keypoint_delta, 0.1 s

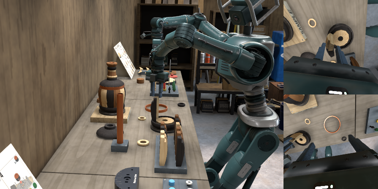R 93 325 1898, 1 100 0, 7 0 100, 110. L 85 462 1631, 0 100 0, 84 0 -55, 34. Base. Camera 634, 1 27 96, 100 -2 0

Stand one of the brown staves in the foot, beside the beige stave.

R500500500 L505475486498500496503500503 B500500500
